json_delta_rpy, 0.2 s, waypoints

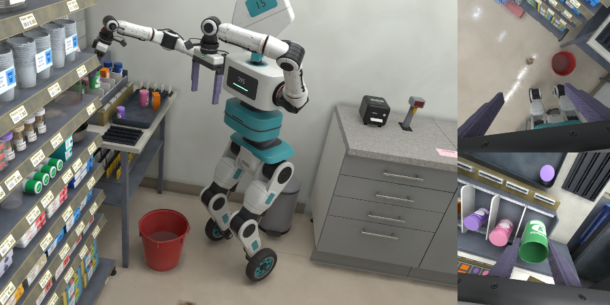R 589 -583 254, 28 -18 -94, 54 84 0, 55. L 428 107 381, 0 0 -100, 0 -100 0, 128. Base. Camera 1307 1252 952, -59 -64 -49, -78 62 12

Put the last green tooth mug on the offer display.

{"right": {"position": {"x": 6.9, "y": 0.4, "z": -9.0}, "rotation": {"roll": -0.3, "pitch": -0.5, "yaw": 4.3}, "grip": 0.39}, "left": {"position": {"x": -0.2, "y": 0.0, "z": 0.1}}}
